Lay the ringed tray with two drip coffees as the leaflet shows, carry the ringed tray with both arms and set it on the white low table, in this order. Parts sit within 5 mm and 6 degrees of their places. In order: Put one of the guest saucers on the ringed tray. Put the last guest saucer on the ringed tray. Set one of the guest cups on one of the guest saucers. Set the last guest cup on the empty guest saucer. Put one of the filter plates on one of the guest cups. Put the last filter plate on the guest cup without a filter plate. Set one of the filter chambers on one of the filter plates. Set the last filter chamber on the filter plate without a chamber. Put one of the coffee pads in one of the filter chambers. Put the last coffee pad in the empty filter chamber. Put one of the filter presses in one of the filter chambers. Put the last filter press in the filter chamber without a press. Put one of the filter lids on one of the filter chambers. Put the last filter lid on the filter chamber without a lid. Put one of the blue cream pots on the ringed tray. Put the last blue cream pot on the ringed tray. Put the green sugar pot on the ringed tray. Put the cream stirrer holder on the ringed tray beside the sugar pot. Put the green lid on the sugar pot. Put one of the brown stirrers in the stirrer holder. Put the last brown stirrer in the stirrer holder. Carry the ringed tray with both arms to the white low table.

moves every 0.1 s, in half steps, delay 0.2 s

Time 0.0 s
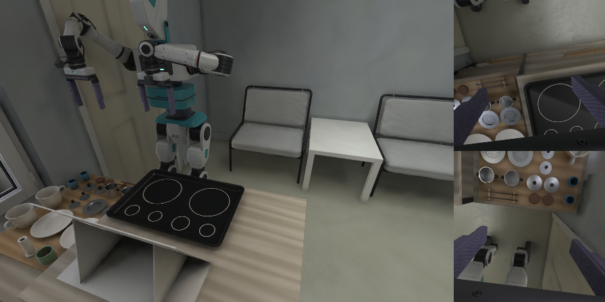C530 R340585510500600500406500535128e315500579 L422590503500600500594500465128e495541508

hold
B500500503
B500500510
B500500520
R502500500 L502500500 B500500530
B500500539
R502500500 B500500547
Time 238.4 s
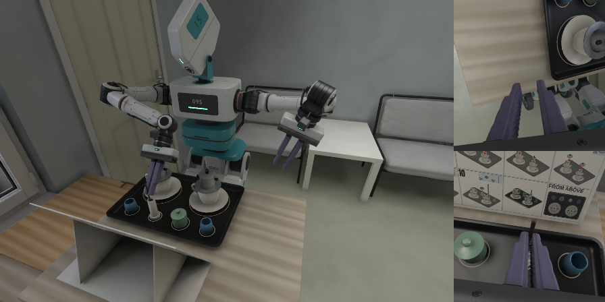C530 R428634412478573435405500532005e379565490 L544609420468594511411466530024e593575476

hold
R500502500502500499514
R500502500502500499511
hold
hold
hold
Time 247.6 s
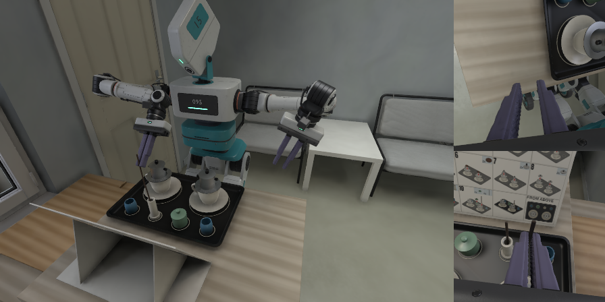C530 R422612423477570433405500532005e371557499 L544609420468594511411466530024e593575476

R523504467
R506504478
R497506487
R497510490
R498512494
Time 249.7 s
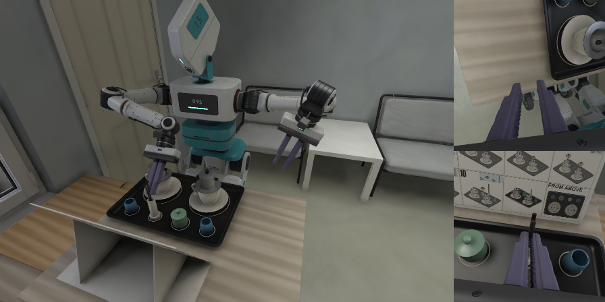C530 R429635414477570432405500532005e378569490 L544609420468594511411466530024e593575476

hold
hold
hold
hold
hold
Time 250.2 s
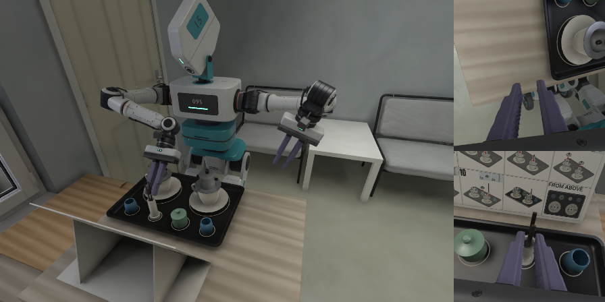C530 R429635413477570432405500532016e378569490 L544609420468594511411466530024e593575476

R507476522 L475520497496498501500
R511452547502500499500 L450542493492498503500
R489446559506500495500 L440556493491496504500
R462454559510498490500 L434564493491496504500
R442462562511496484500 L431570492490496503500
R430472566512496483508 L433570491488496504500
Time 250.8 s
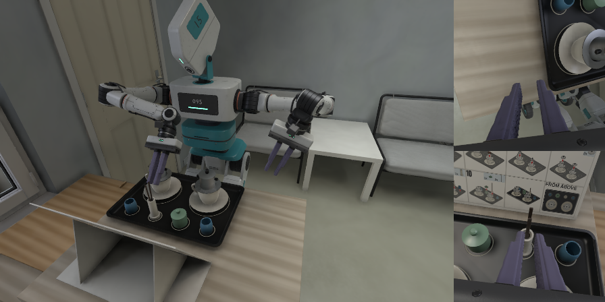C530 R428626423479572434405502532016e370563497 L533619419466594505411466530024e594578476

R424484568514496482500 L434568493488494504500
R424498568513496480500 L434568493491494504500
R427518566513498480500 L431568492489496506500
R435536560513498480500 L436564491488496504500e484500479
R446556549513498480500 L461540495
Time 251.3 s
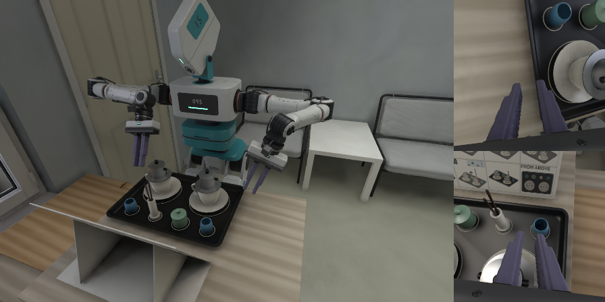C530 R408621442495581441405515529024e346568524 L515638416464593495411467530024e592580472

R456576541513498480500
R465588537511500479500
R470588533510500480500e488534560
R480556520506500488500e494516538 L500500500
hold
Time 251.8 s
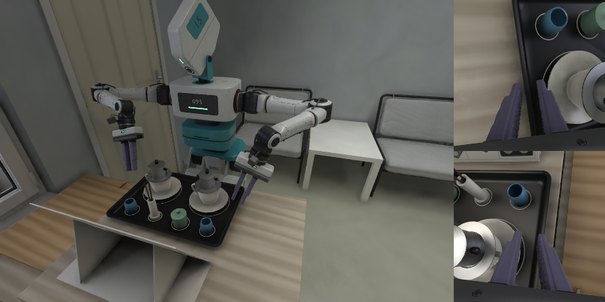C530 R396640454513586451410531530024e338580546 L508645416463592491411467530024e590580470

hold
hold
hold
hold
R500500497
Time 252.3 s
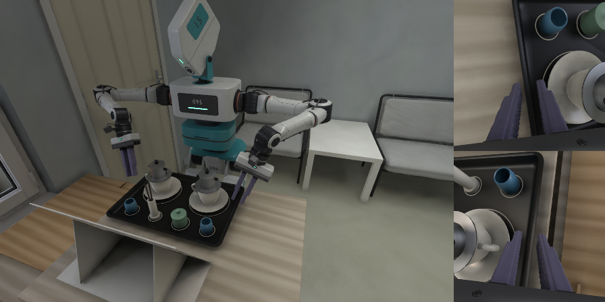C530 R394645456516586452411533530024e338581548 L508645416463592491411467530024e590580470

hold
hold
hold
R502520493 L494522499
R505540486 L490544497
R506546485 L488548497
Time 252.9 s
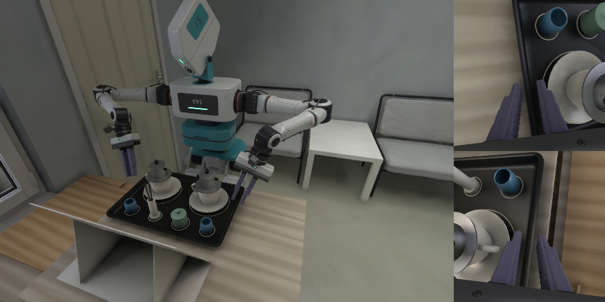C530 R394646455516586452411533530024e338582547 L507647416463592491411467530024e590581470

R506540485 L488542497
R506532488 L490532497
R504524489 L492524496
R501518489 L490520497
R503518490 L493520500
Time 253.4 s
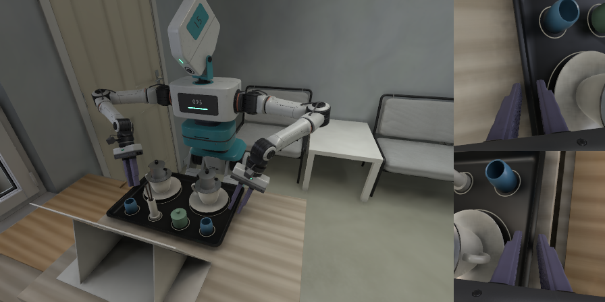C530 R396656451516586452411533530024e339585541 L504657414463592491411467530024e588583467

L497512500
L499502498
R500500500
hold
R500500500500500500476 L500500500500500500476
hold
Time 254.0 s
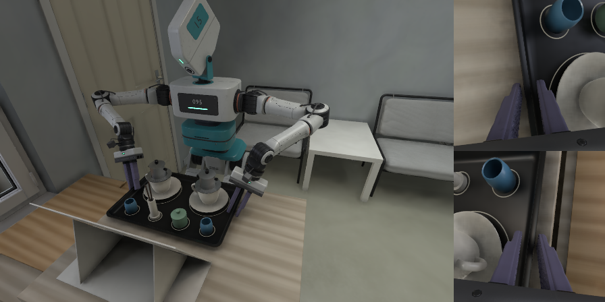C530 R396659450516586452411533530024e339586539 L503660414463592491411467530024e587583466

hold
hold
hold
hold
hold
hold
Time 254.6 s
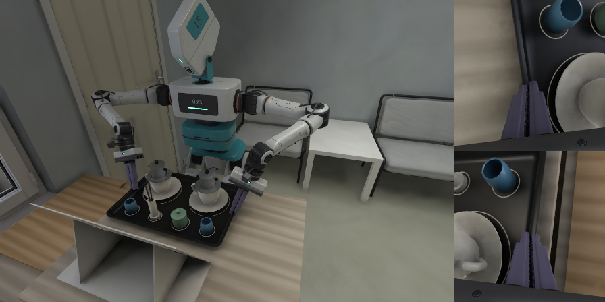C530 R396659450516586452411533530003e339586539 L503660414463592491411467530003e587583466

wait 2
R500496500 L502496499
R500490500 L502490499
R500478500 L503478500
R500464500 L502464499
R498452497 L500452497
R497444500 L499444498e507480510
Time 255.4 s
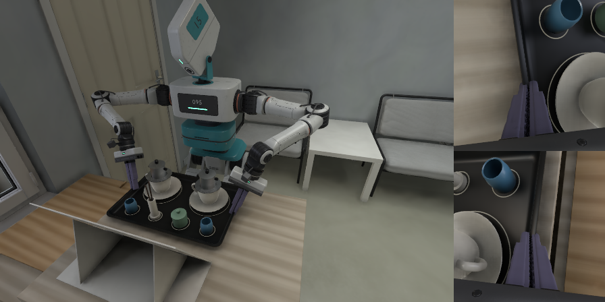C530 R396657450516587453410532530003e339585539 L503658415464593492410468530003e587582466

R494448505 L495446504
R487454510 L489452506497500502500
R479466519494500499500 L479466516495500504500
R469474526 L473472523
R468482530494500499500 L471480528496500505500
